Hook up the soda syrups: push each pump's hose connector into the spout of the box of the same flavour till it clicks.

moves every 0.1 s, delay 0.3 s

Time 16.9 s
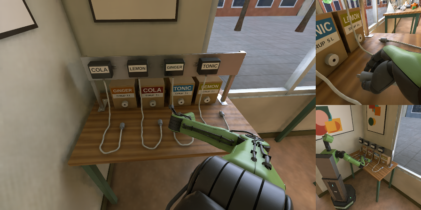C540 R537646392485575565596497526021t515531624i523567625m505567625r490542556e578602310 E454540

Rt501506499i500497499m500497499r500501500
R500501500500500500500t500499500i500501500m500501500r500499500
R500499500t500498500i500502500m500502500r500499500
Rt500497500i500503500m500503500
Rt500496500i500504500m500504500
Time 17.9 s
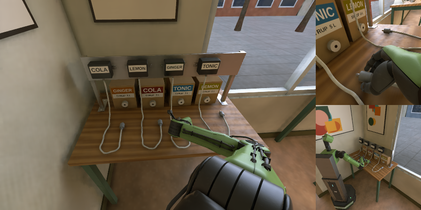C540 R533653388477576560594502533034t515524624i524573625m505573626r490542557e578606307 E454540

R501478494503502497500t500496500i500503500m500503500
R503471493504504496500
R507470492505508496500i500502500r500500501
R511473492505511497500
R512479494504511497500i500501500
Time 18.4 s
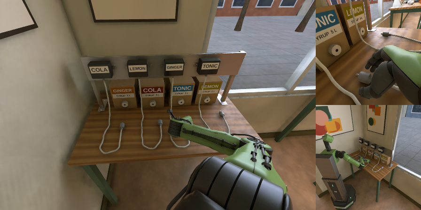C540 R533648387479575563595499532049t515515624i524579625m506579625r490540565e579603308 E454540

R509486496503509498500
R506491498502506499500
hold
hold
hold
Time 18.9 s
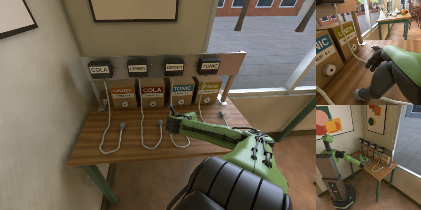C540 R539635384495571570599492515054t515512624i524581625m506581625r490540566e580598312 E454540

R501500500 B500500504
B499500515
B497500532
R498500500 B495500548
B494500560
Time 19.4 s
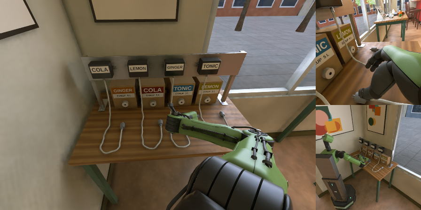C540 R540634384497570571599492513054t515512624i524581625m506581625r490540566e580598312 E454540

B493500566
R499499500 B493500567
B494500563
B495500553
B496500538
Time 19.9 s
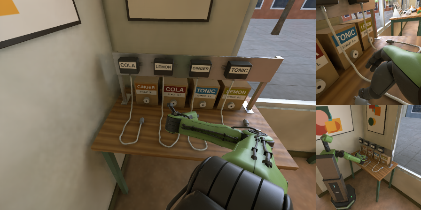C540 R540634384496571571599492513054t515512624i524581625m506581625r490540566e582598311 E454540

R501501499 B498500520
hold
R501500500
hold
hold
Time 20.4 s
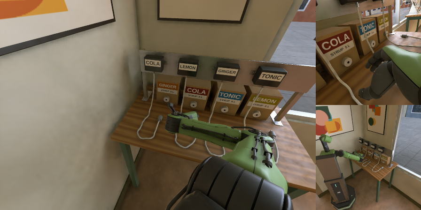C540 R540634384497571571599492513054t515512624i524581625m506581625r490540566e580598312 E454540

hold
R505503495500503501500
R511508490501507501500
R516511486501510501500
R519512484502512501500
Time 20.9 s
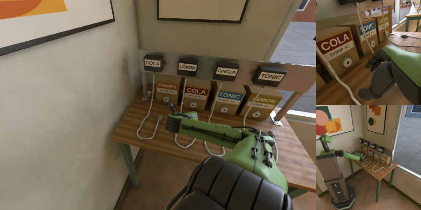C540 R540634384497571571599492513054t515512624i524581625m506581625r490540566e580598312 E454540

R516510486502511501500
R511507490501508501500
R506504495
hold
R500500500500500500500
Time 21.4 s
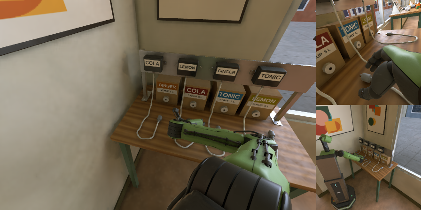C540 R548639377507569572600494496054t515512624i524581625m506581625r490540566e582599309 E454540

hold
R500500500t500501500i500499500m500499500
R504503503499503500500
R509508506499506500500
R512511509498508500500t500507500i500497500m500497499r500500499
R514513510498509499500t500503500i500497500m500497500r500501500
R513515511498508500500t500507500i500496500m500496500r500500499
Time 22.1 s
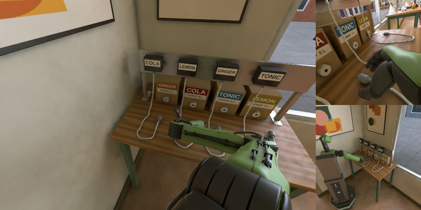C540 R551641376511569572599494490053t515513624i524581625m506580625r490540566e581601308 E454540

R511517510498506501500t500501500r500500501
R507516508498503502500t500506500i500497500m500497500r500500499
R503513506t500501500i500497500m500497500r500500501
R501508503499500501500t500503500i500495500m500495500
R500504501t500503500i500495500m500495500
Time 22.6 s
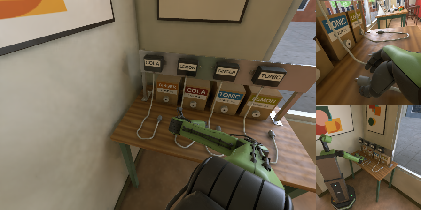C540 R557648381520571567597494477044t515518624i524577625m506577625r490540566e577606308 E454540

R500502500i500495500m500495500
R500502500t500503500i500495500m500495500
R500502500500500501500t500503500i500495500m500495500
Rt500503500i500495500m500495500
R499501500t499504500i500495500m500495500
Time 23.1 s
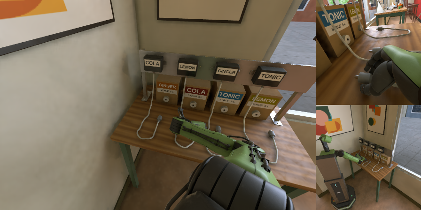C540 R559653383520573566597495476034t515522624i524571625m506571625r490540566e575608308 E454540

Ri500495500m500495500
R500502500t500504499i500498499m500498499r500500499
R500502500t501514496i499494498m499494497r500500497
R499501500t503524492i498490496m499490495
Rt503525492i498489496m499488495r500500497
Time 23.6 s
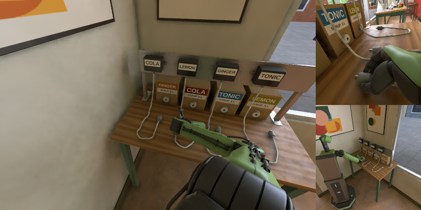C540 R559653383519573566597496476024t515525625i524564626m507565626r490540566e575608308 E454540

R500500500i498487496m499487495r500500497
hold
Rt502520494i498489497m500489496r500500497
Rt501516496i499492498m500492497r500500497
R500499500
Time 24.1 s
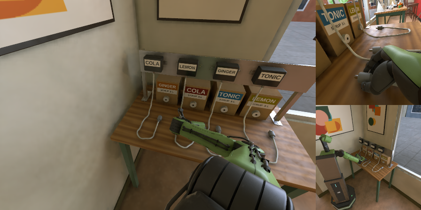C540 R558654383519573566597496476021t515528624i524564625m506564625r490540563e575608308 E454540

R499491499501500498500r500501497
R499480498502499497500t502517495
R497470500504497495500
R496463504505496494500r500501499
R494458511505493493500
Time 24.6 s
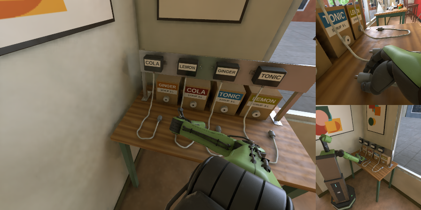C540 R558651383520572566597495476022t515527624i524564625m506564625r490541558e575607308 E454540

R492457516504491493500
R492458518504491493500t502519494i498491497r500501499
R493461517504492493500t502521494i498490497m500490496
R494469513503494494500t502523492i498489496m500489495
R496479508502496496500t502525492i498488496m499488495
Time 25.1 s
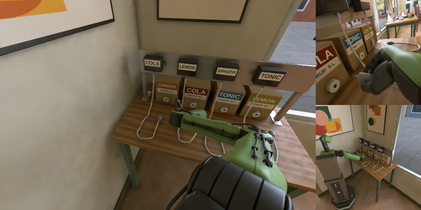C540 R556632387520565573598486486022t515527624i524564625m506564625r490542556e579596314 E454540

R498489504
hold
hold
R500500500
hold
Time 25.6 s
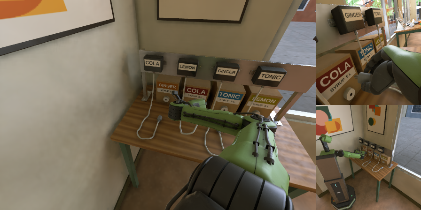C540 R553618394518560578597478494021t515527624i523563625m505564625r490543556e580588319 E454540

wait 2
B501500495
B504500484
B507500470
B510500456
R501501500 B512499445
B514499436
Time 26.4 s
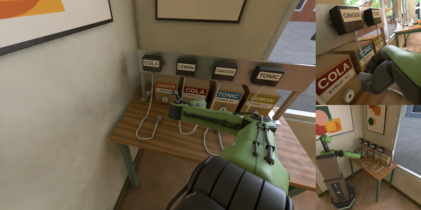C540 R553618394518560578597478494021t515527624i523563625m505563625r490543556e580588319 E454540

B516499430
B517499426
B517499425
B516499426
B515499430
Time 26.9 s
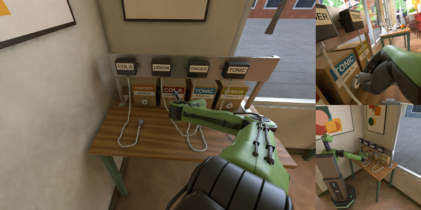C540 R553618394518560578597478494021t515527624i523563625m505563625r490543556e582587318 E454540

B514499436
B513499445
B510499457
Rt502523492i499489497m500490496 B507500470
Rt501517495i500492498m501493497 B504500484
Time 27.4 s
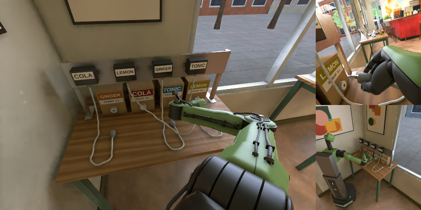C540 R553618394518560578597478494021t515527624i523564625m505563625r490543556e580587319 E454540

R499499499
hold
R499499500
hold
hold
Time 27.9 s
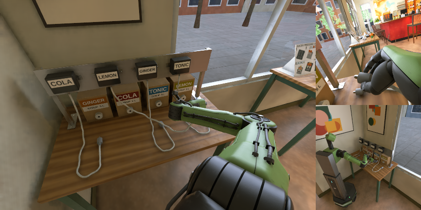C540 R553618394518560578597478494022t516527624i524564625m506563625r490543556e580588319 E454540

hold
hold
hold
hold
hold
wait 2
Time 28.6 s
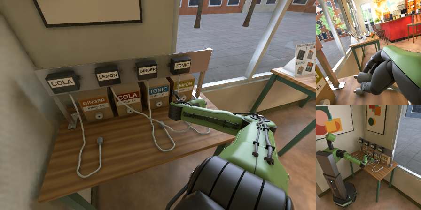C540 R553618394518560578597478494022t516527624i524564625m507564625r490543556e580588319 E454540

hold
hold
hold
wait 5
R500505506499498501500
R499511514497495501500
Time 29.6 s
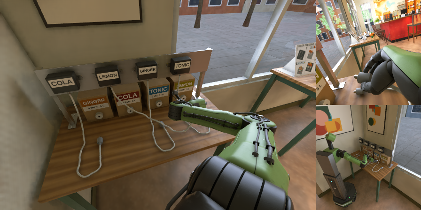C540 R553618394518560578597478494022t516527624i524564625m507564625r490543556e580588319 E454540

R499517522495493502500t501519494m499492497
R499521526495491502500t502521493i498490497m499491496
R499522528495490502500t502524492i498489496m499489496
R499522529494490502500t502525491i498488496
R498523530494490502500
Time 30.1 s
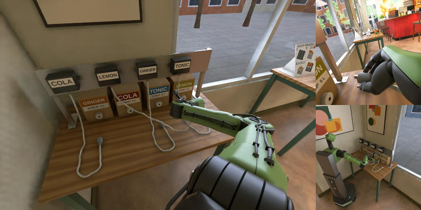C540 R553622399513563577598480501022t516527624i524564625m507564625r490543556e579590319 E454540

R498523530494490503500
R498522529495490502500
R499521526496490502500
R499517521497492501500
R499512515497495501500
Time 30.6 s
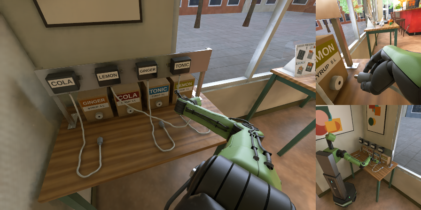C540 R552635415497571570597485520021t516527624i524564625m506563625r490543556e574597319 E454540

R499505508
R500501502500499500500t500521493i498490497m500490496
Rt500518494i498491497m500492496
Rt500517495i499492498m500493497
hold
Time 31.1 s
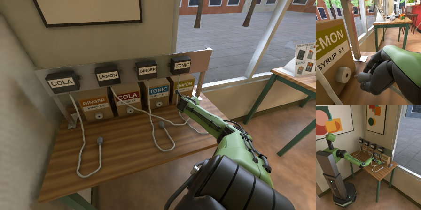C540 R551643425488575565594489531021t516528624i524564625m506563625r490543556e568602320 E454540

Rt500520494i499491497m500492497
Rt500519494
Rt500521494i499490497
Rt499518495i499492498m500493497
Rt500521493i499490497m500491496
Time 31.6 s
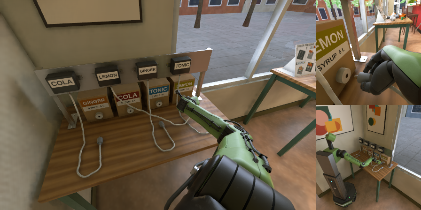C540 R552643425487575565594488532022t516527624i524564625m506563625r490543556e568602320 E454540

Rt500523492i498489497m500490496
Rt501525491i498488496
Rt500522493i498490497m499491496
Rt500519494i499491497m499492497
Rt500522493i499490497m499491496
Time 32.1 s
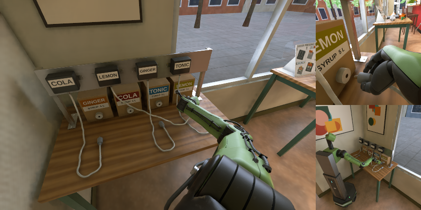C540 R552643425487575565594488532022t516527624i524564625m507563625r490543556e568602320 E454540

Rt500523492i499489496m500490496
Ri498489497
Rt500522493i498490497
Rt500520494i498491498m499492497
Rt500522493i498490497m499490496
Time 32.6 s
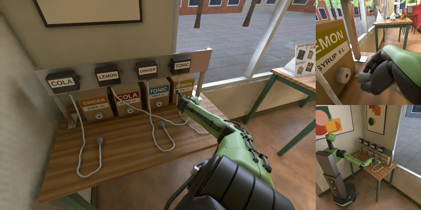C540 R552643425487575565594488532021t516527624i524563625m506563625r490543556e568602320 E454540

Rt500520494i499491497m499492497
Rt500518494m500492497
Rt500521493i499490497m500491496
Rt501524492i498489497m500490496
Rt500521493i499490497m500491496
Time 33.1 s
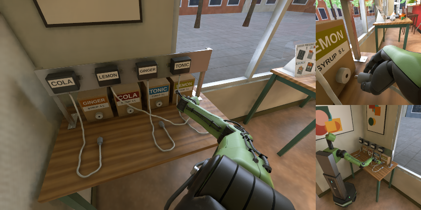C540 R552643425487575565594488532022t515527624i523564625m506563625r490543556e568602320 E454540

Rt501523492i499489496m500490495
Rt500521494i499490497m500491497
Rt500519494i498492497m500492497
hold
hold
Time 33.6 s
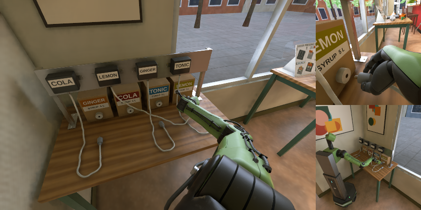C540 R552643425487575565594488532021t515527624i524563625m506563625r490543556e568602320 E454540

Rt501521493i499490497m499491496
Rt501524492i499489497m499490496
Rt500521493i499490497m499491496
Rt501523492i498489497m500490496
Rt501525492m500489496
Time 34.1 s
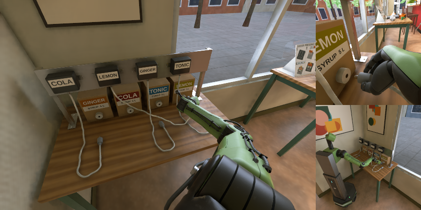C540 R552643425487575565594488532022t515527624i524564625m506563625r490543556e568602320 E454540

Rt501522493i498490497m500490496
Rt501524491i499488496m499489495
Rt501522493i499490497m499490496
Rt501524491i499488496m499489495
hold
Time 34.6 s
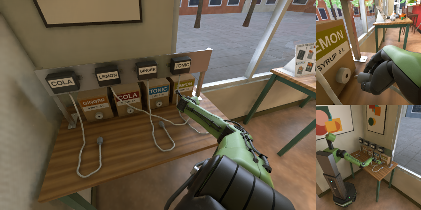C540 R552643425487575565594488532021t515527624i523564625m506564625r490543556e568602320 E454540

hold
Rt501524492
hold
R499501502500500501500t502531488i497485495m500486494
R498502505501499503500t502533486m500485493
R498503507502499504500t503535486i497482494m500483493
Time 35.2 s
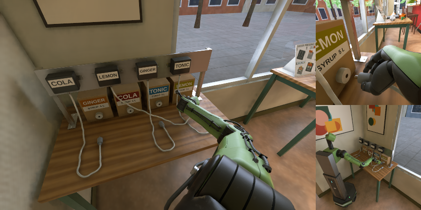C540 R552643425487575565594488532021t515527624i524563625m506563625r490543556e568602320 E454540

R498503508502499504500
R497502509501499504500
R497501510500500503500
R496500511500500503500
R496500511
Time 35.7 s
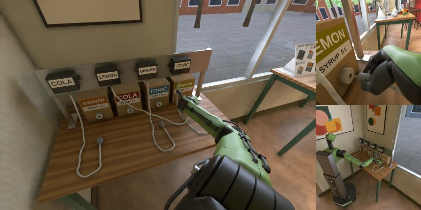C540 R551644427483573566594492532021t515527624i524563625m507563625r490543556e566602321 E454540

R496500510499500502500
R492500510499499503500
R491500511
R490500511500499503500
R490500511
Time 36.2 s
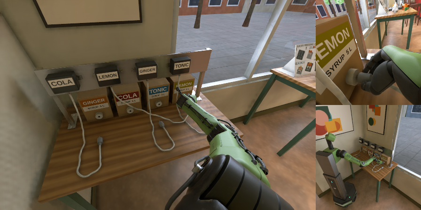C540 R548644434480572566595498532020t515528624i524563625m507563625r490543556e560604324 E454540

R490500510500498502500
hold
hold
R490500507
R491500506
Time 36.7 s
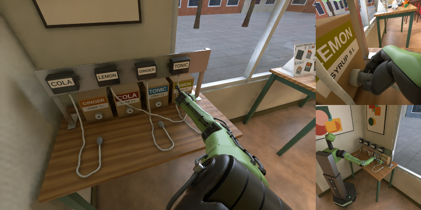C540 R547644436478572565595500531020t513529624i524563625m507564626r490543556e555604327 E454540

R494500503501498500500
R497500500501497498500
R499500498501498498500
R499500497
R499500497501499499500
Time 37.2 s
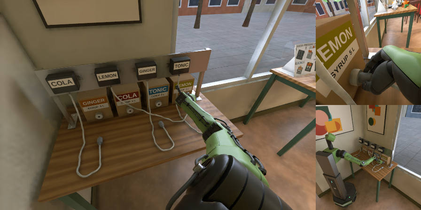C540 R547644436479572566595500531020t513529624i524564625m507565626r490543556e555604327 E454540

R499500497
R499500498
R500500498
hold
R499500501499500500500
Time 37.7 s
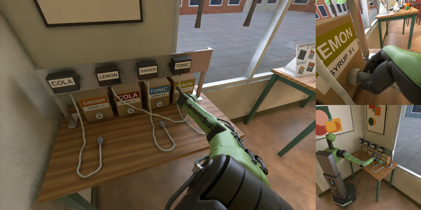C540 R549644434479572566595497532020t516529624i524564626m507564626r490543556e560604324 E454540

R498500503t501526490i498486495m498486494
R498500501t500509498i499496499m499495499
R499500500t501499500i500501500m500501500
R499500499t501498500i500503500m501502500
R498500499t501498500i500504500m501504500
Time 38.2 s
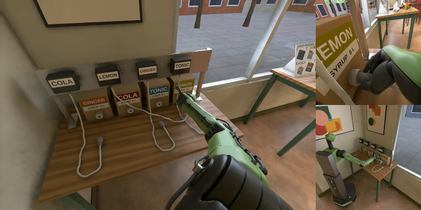C540 R549644435479572566595498532021t515528624i524563626m507564626r490543556e558604325 E454540

Rt500497500i500504500m501504500
R499498500t500490500i500512500m500512499r500498504
R501492496501501499500t499487500i500515500m499514499r500499505
R502485490503502498500i499511500r500499505
R503481482503503497500r500499506
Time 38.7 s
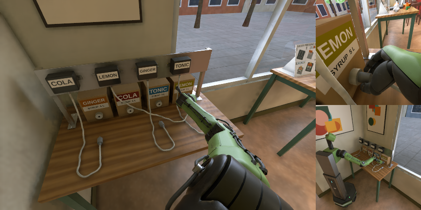C540 R548644434479572566594498533029t516524624i524568626m508569626r490543556e559604325 E454540

R502480475503505497500m500501500r500499505
R501485467503508497500r500499504
R499491460502509498500
R498494457501510498500r500500501
R498494456501511498500
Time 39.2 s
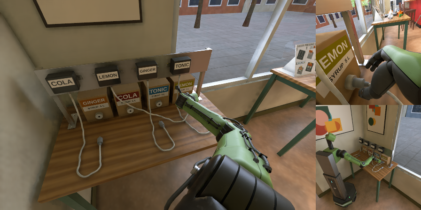C540 R549636426487570571596492526054t515512624i523581626m507582626r490541564e567600322 E454540

R498495455501511499500
R498496455501511499500
R499496459500510499500
R499496463500508499500
R499497472500506500500
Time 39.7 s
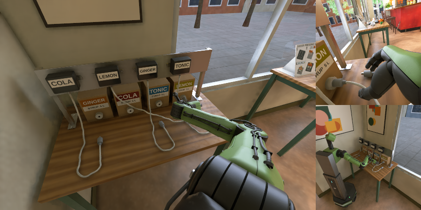C540 R549632402502568574599488507055t515512624i523581626m507582626r490540566e577596317 E454540

R499498481500505500500
R500499490
hold
hold
hold
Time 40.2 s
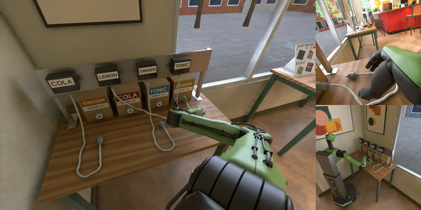C540 R549630387511567573599488496055t515512624i523581626m507582626r490540566e579596315 E454540

B500500502
B498500508
B496500517
B493500526
R499500500 B491500535
B489500544
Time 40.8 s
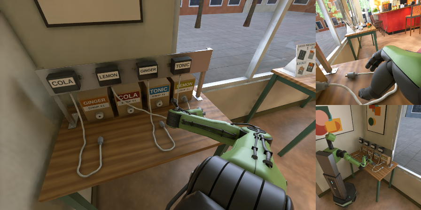C540 R549630387512567573599487495055t515512624i523581626m507582626r490541566e579597314 E454540

B487499551
R499499500 B485499558
R499499499 B484499564
B483499569
B481499574
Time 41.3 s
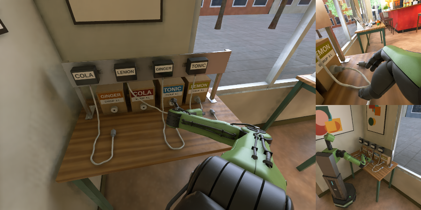C540 R549630387512567573599488495055t515512624i523581626m507582626r490541566e577597315 E454540

R499500500 B480499577
B480498581
R500500500500500500500 B480498583
R499500500 B479498583
B479498582
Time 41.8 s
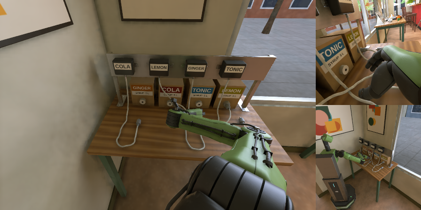C540 R549630387512567573599488495055t515512624i523581626m507582626r490541566e579597314 E454540

B479498581
B480498579
B481498575
B482498570
B483499565
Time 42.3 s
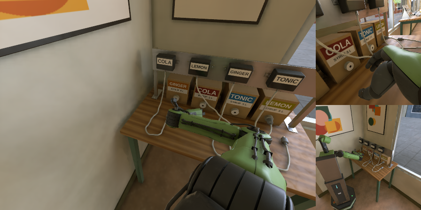C540 R549630387512567573599488495054t515512624i523581626m507582626r490541566e579597315 E454540

B485499559
B487499554
B488499548
R500500500 B490499539
R501500500 B492499530
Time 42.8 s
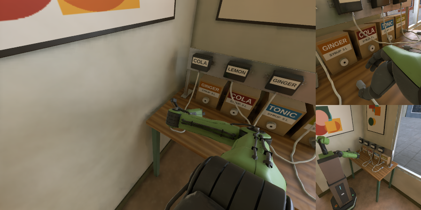C540 R549630387512567573599488495054t515512624i523581626m507582626r490541566e579597315 E454540

B495499521
B497499512
R500501500
hold
hold
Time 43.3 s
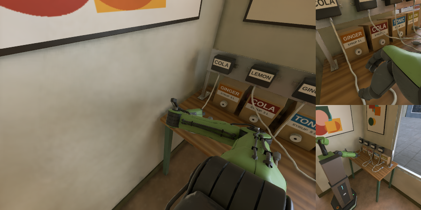C540 R549630387512567573599488495054t515512624i523581626m507582626r490541566e579597315 E454540

R500499500
hold
hold
R505502501501503500500 B500500500
R512505502501506500500
R518508503502509500500
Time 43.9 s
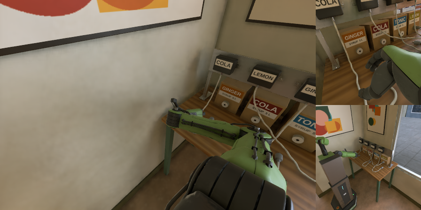C540 R549630387512567573599487495054t515512624i523581626m507582626r490541566e579597314 E454540

R521510504502511500500
R523510505502512500500
R523509505502512500500
R522509505502513501500
R522509505502513501500
